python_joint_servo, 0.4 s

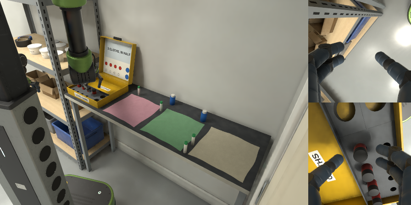R joints -36 3 85 -37 -76 -105, 459 -26 73, -2 1 -100, -83 56 2, 52, tips 0 -35 145, 12 34 147, -12 34 146. L joints 9 -36 118 0 -94 1, 269 251 82, 47 8 -88, -87 -15 -48, 50, tips 0 34 145, 12 -32 147, -12 -32 147. Torso joints 779. Base. Camera -578 -662 718, 82 19 -54, 24 -97 2
right.servo_j([-0.620, 0.054, 1.481, -0.651, -1.326, -1.827])
right.gripper.move(0.052)
right.move_thumb(0.000, -0.035, 0.145)
right.move_index(0.012, 0.034, 0.147)
right.move_middle(-0.012, 0.034, 0.146)
left.servo_j([0.151, -0.625, 2.064, 0.003, -1.639, 0.021])
left.gripper.move(0.050)
left.move_thumb(0.000, 0.034, 0.145)
left.move_index(0.012, -0.032, 0.147)
left.move_middle(-0.012, -0.032, 0.147)
torso.move(0.779)
base.move(0.000, 0.000, 0.000)

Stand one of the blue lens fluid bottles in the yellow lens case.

right.servo_j([-0.603, 0.035, 1.629, -0.634, -1.424, -1.914])
right.move_middle(-0.012, 0.033, 0.146)
left.move_index(0.012, -0.033, 0.147)
left.move_middle(-0.012, -0.033, 0.147)
